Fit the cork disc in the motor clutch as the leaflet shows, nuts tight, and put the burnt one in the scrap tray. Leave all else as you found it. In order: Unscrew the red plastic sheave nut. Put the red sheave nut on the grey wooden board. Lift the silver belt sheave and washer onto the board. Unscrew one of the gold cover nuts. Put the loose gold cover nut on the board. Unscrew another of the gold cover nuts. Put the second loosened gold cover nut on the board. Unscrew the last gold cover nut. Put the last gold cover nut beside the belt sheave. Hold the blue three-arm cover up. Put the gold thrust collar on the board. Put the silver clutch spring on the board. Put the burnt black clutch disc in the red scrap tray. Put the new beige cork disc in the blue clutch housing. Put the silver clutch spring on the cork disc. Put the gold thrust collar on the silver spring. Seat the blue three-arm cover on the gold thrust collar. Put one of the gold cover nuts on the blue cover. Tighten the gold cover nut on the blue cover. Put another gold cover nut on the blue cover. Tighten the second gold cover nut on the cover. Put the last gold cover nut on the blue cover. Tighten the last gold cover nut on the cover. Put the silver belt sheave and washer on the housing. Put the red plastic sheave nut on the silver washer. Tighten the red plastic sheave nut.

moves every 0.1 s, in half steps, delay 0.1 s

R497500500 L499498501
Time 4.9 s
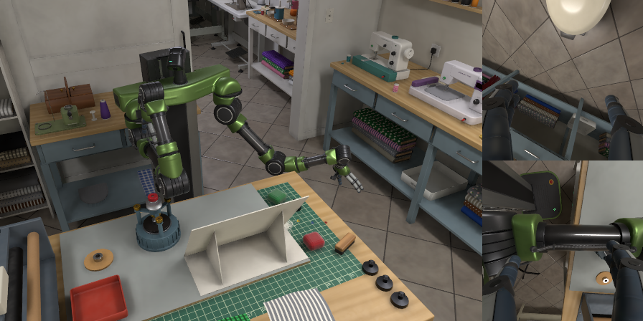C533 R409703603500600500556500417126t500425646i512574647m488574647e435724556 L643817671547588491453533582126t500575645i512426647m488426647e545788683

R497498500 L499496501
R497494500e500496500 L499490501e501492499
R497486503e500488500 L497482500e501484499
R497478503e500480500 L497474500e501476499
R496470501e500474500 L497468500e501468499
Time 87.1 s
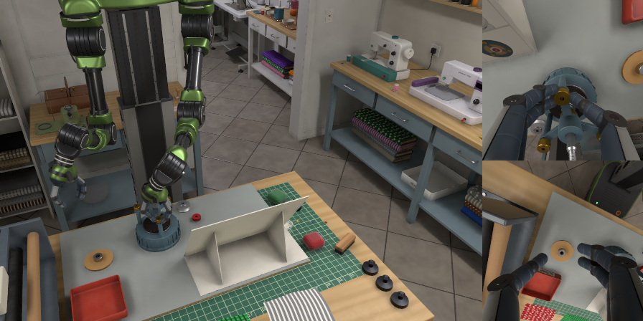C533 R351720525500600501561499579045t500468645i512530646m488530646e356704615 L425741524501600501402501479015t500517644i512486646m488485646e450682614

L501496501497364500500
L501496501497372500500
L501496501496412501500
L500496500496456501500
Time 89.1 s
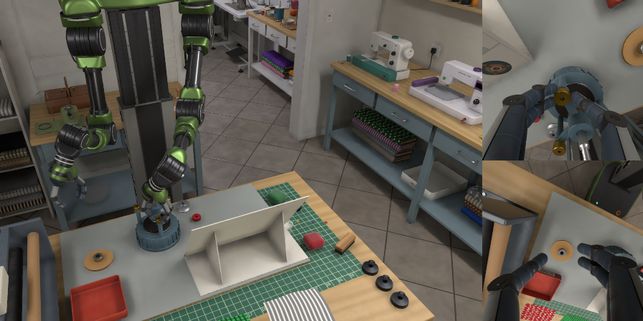C533 R351720525500600501561499579045t500468645i512530646m488530646e356704615 L425741524500600499403501525019t500520646i512484647m488484647e449674606

L501498504501466501500t500493496i500507497m500508497
L503498503501412499500t500494497
L501498504500380500500t500493497i500507497m500509497
L500496503500368500500t500492497i500507498
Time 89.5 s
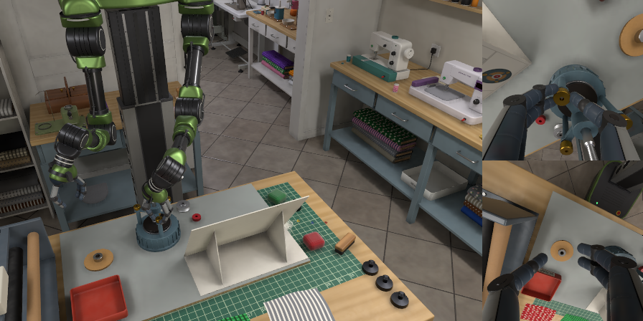C533 R351720525500600501561499579045t500468645i512530646m488530646e356704615 L425741524500600500402500519016t500518645i512486646m488484646e449675607

L500496503499364501500t500490497m500509497
L500496503499364501500t500489496i500508498m500509497
L501496501497366500500m500510497
L501496501497374500500t500492497i500506498m500507498
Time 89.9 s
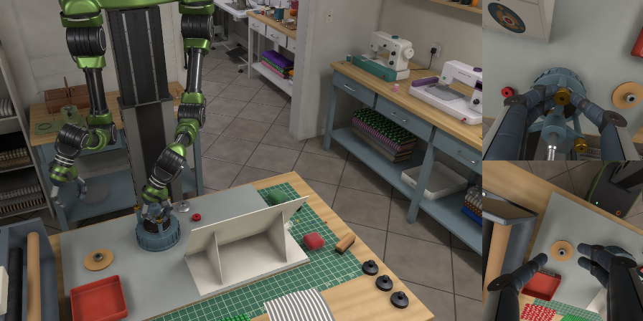C533 R351720525500600501561499579045t500468645i512530646m488530646e356704615 L425741524500600501419501441016t500518645i512486646m488485646e449687620

L500496500497414500500t500497499i500502499m500502499
L500496500497466500500t500501500i500499500m500499500
L500498503497534500500t500502500i500498500m500498500
L500498503499588499500t500504500i500497500m500497500
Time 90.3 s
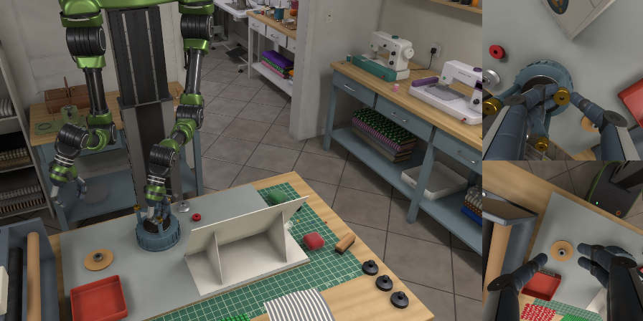C533 R351720525500600501561499579045t500468645i512530646m488530646e356704615 L425741524499600501463500407018t500519645i512485647m488483647e446690625

L500498503500620500500t500504500i500496500m500496500
L500498503499630501500t500505500i500494500m500495500
L500498503500632503500t500502501
L501496504500634503500t500496501i500505500m500505500
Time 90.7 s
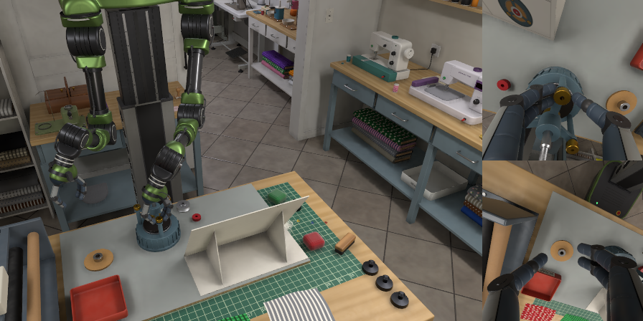C533 R351720525500600501561499579045t500468645i512530646m488530646e356704615 L425741524501600500416501446027t500523645i512480647m488479647e449686619

L501496504501634501500t500496500i500505500m500505500
L500496506501626501500t500494500i500506500m500506500
L498496507501588501500i500501500m500501500
L500494506501536501500t500496499i500503499m500503499
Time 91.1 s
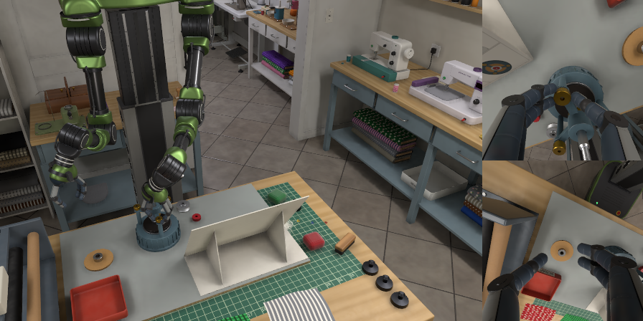C533 R351720525500600501561499579045t500468645i512530646m488530646e356704615 L425741524501600500403501525020t500520646i512483647m488483647e449674606

L501496504500468500500t500492497i500507497m500507497
L503498503500412500500t500491496i500509496m500509496
L503498503500378500500t500494497i500506498m500507497
L501496501499368501500t500492497i500506498m500508498
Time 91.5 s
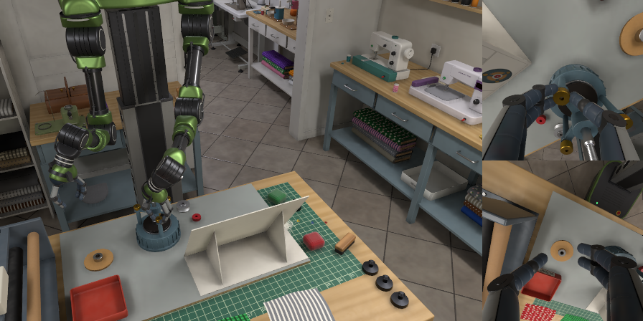C533 R351720525500600501561499579045t500468645i512530646m488530646e356704615 L425741524501600500402501520016t500518645i512485646m488484646e449675607

L501496501499366501500t500490497i500507498m500508498
L501496501499364501500i500508498m500508498
L501496501499364501500t500489496m500509497
L501496501497372500500t500491497i500506498m500507498
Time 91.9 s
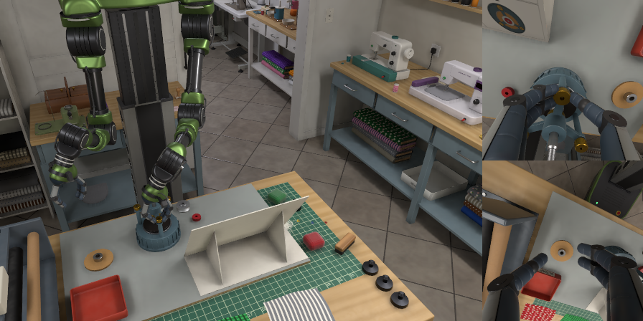C533 R351720525500600501561499579045t500468645i512530646m488530646e356704615 L425741524500600501419501441016t500518645i512486646m488485646e449687620

L500496500497414500500t500497499i500502499m500502499
L500496500497466500500t500501500i500499500m500499500
L500498503497534500500t500502500i500498500m500498500
L500498503499588499500t500504500i500497500m500497500
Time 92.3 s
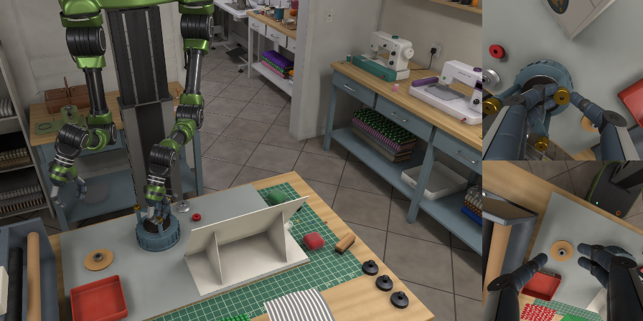C533 R351720525500600501561499579045t500468645i512530646m488530646e356704615 L425741524499600501464500407018t500519645i512484647m488483647e447690625

L500498503499620499500t500504500i500496500m500496500
L500498503499632501500t500505500i500495500m500495500
L500498503500634503500t500502500i500496500
L500496503500634503500t500496500i500505500m500505500
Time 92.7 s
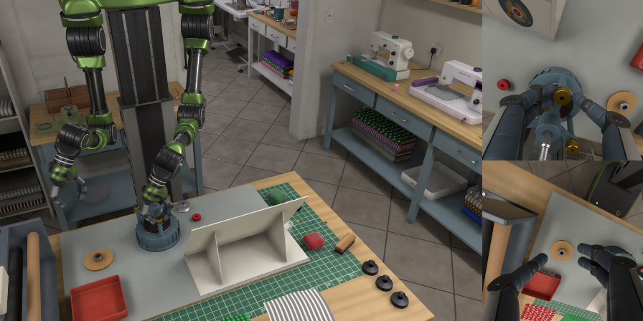C533 R351720525500600501561499579045t500468645i512530646m488530646e356704615 L425741524501600500416501446027t500523645i512480647m488480647e449687619

L501496504500634503500t500496500i500505500m500505500
L500496506501626501500t500496500i500505500m500505500
L500496506501586501500t500496500i500503500m500504500
L498494507501544501500t500496500
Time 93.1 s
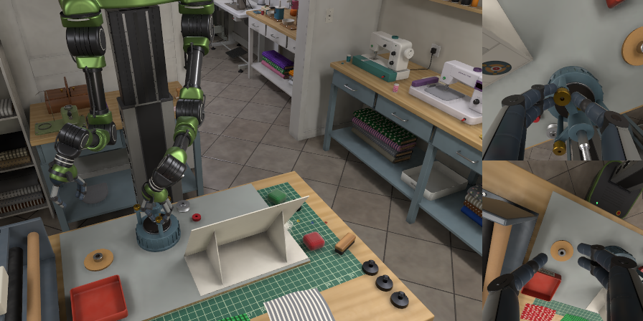C533 R351720525500600501561499579045t500468645i512530646m488530646e356704615 L425741524500600499403501525020t500521645i512484647m488483647e449674606

Lt500499499m500502499
Lt500496498i500506498m500506498
Lt500492496i500510496m500509496
L501498504500492500500t500491497m500509496
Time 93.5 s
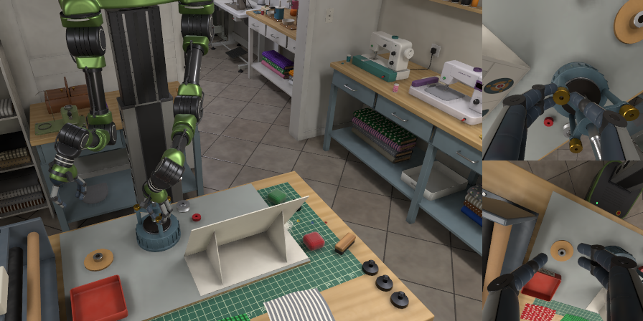C533 R351720525500600501561499579045t500468645i512530646m488530646e356704615 L425740524500600500410500543018t500518645i512484647m488483647e449670602

L500498503500452500500t500491497i500510496m500510496
L501498501500408500500m500509497
L501496501500378500500t500493498i500508497m500508497
L501496501500368500500t500492497i500509497
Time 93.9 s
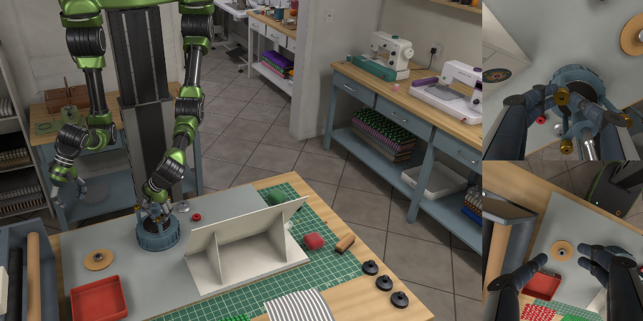C533 R351720525500600501561499579045t500468645i512530646m488530646e356704615 L425741524500600500402500519016t500517644i512485646m488485646e449675607

L501498501499366501500t500491497m500509497
L501498501499366501500m500508497
L501498501497366500500
L501496501497374500500t500493498i500506498m500506498
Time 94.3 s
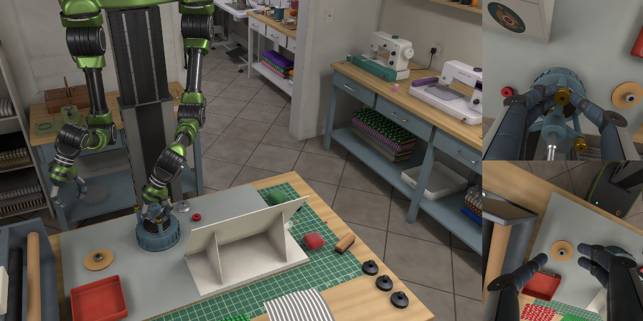C533 R351720525500600501561499579045t500468645i512530646m488530646e356704615 L425741524500600501419501441016t500518644i512486646m488485646e449687620

L501496501497414500500t500498499i500502499m500502499
L501496501499466501500t500501500i500499500m500499500
L500498503500534500500t500502500i500498500m500498500
L500498503500588500500t500503500i500497500m500497500
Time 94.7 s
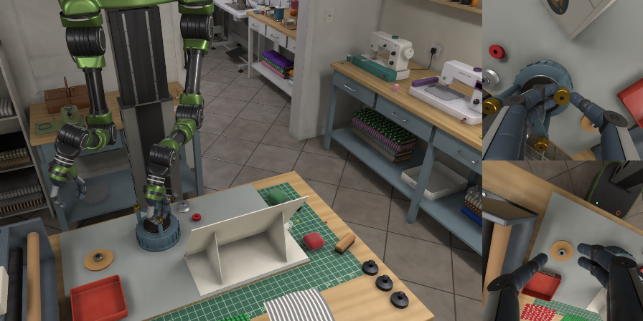C533 R351720525500600501561499579045t500468645i512530646m488530646e356704615 L425740524500600500464500407018t500519645i512484647m488484647e446690625

L500498503500620500500t500504500i500496500m500496500
L498498504499632501500i500497500m500497500
L498496504499634501500i500497500m500497500
L498496504500634503500t500497501i500505500m500504500
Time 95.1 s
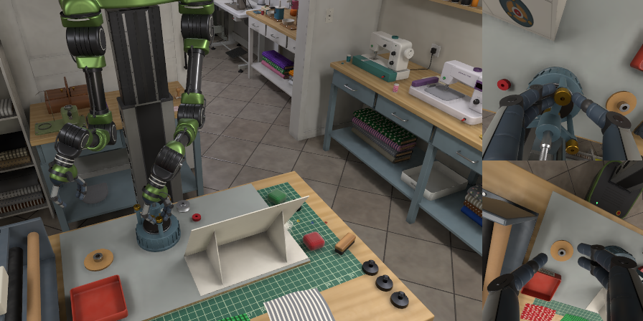C533 R351720525500600501561499579045t500468645i512530646m488530646e356704615 L425741524501600500416501446026t500523645i512481647m488480647e449687619

L498496504501634501500i500505500m500505500
L500496506503626503500t500496501i500505500
L500496506503588503500t500495500m500503500
L500496506503536503500t500498499i500502499m500502499
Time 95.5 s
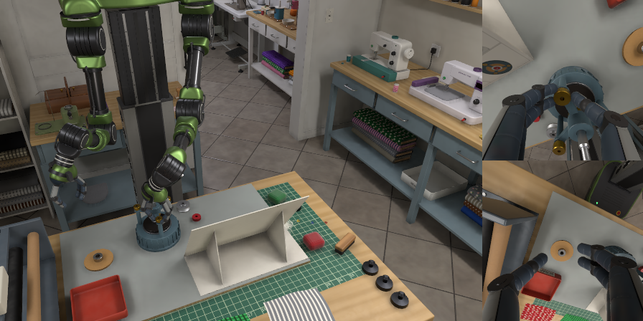C533 R351720525500600501561499579045t500468645i512530646m488530646e356704615 L425741524501600499403501525020t500520646i512484647m488483647e449674606

L500496506500468500500t500494497i500505498m500505498
L501498504500412500500t500490496i500509497m500509497
L501496504500380500500t500490496i500509497m500509497
L501496501499368501500i500509497m500510497
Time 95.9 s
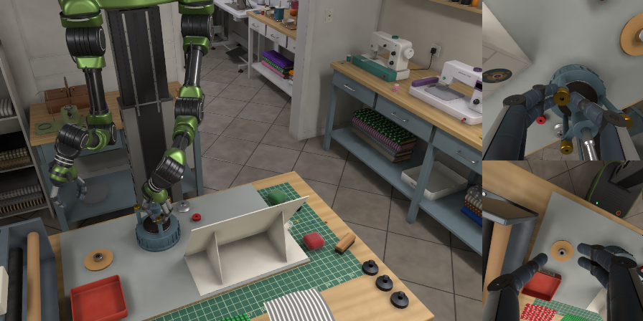C533 R351720525500600501561499579045t500468645i512530646m488530646e356704615 L425741524501600500402501520016t500518645i512485646m488484646e449675607

L501496501499364501500t500490496m500509497
L501496501499364501500
L501496501499364501500t500489496m500508497
L501496501497372500500t500492497i500506498m500506498
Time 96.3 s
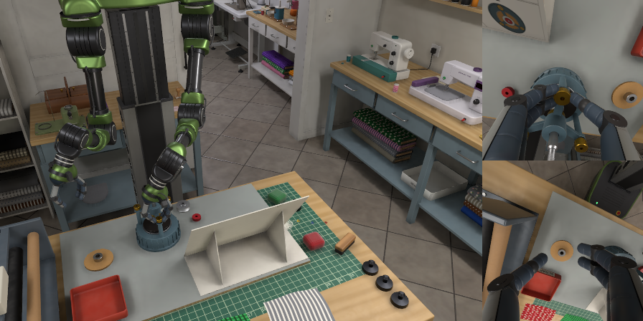C533 R351720525500600501561499579045t500468645i512530646m488530646e356704615 L425741524500600501419501441016t500518645i512486646m488485646e449687620

L500496500497414500500t500497499i500502499m500502499
L500496500497466500500t500501500i500499500m500499500
L500496503497534500500t500502500i500498500m500498500
L500498503499588499500t500504500i500497500m500497500
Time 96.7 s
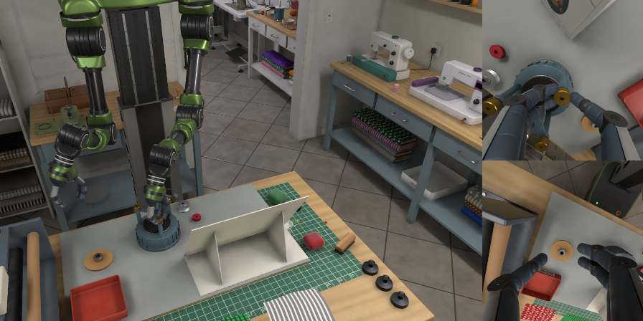C533 R351720525500600501561499579045t500468645i512530646m488530646e356704615 L425741524499600501463501407018t500519645i512485646m488484647e447690625

L500498503499620499500t500504500i500496500m500496500
L499498501499630501500t500504500
L500496503500632503500t500501500i500495500m500496500
L500496503500634503500t500497501i500505500m500504500
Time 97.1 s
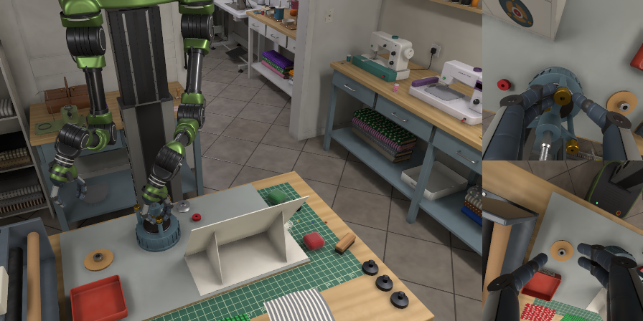C533 R351720525500600501561499579045t500468645i512530646m488530646e356704615 L425741524501600500416501446026t500524645i512481647m488480647e449687619

L501496504500634503500i500505500
L500496506501626501500t500496500
L500496506501588501500t500495500m500504500
L500496506501536501500t500497499i500502499m500502499
